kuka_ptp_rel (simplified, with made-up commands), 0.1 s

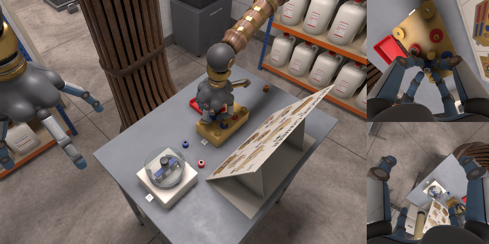R joints 107 106 -84 117 107 -88 -73, 412 -628 372, 0 0 -100, 10 99 0, 195, tips 0 -110 179, 109 0 179, 0 109 179, -109 0 179. L joints 2 89 -110 96 -88 73 100, 522 -158 86, -9 6 -99, 99 14 -8, 35, tips 0 27 179, 28 0 179, 0 -28 179, -27 1 179. Torso joints 404. Base. Camera 868 -687 816, -43 46 -78, 76 65 -5

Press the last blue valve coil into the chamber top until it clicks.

L: PTP_REL {A1 0.07, A2 0.48, A3 0.38, A4 0.25, A5 0.45, A6 0.33, A7 0.04}
L: GRIP(35.0)
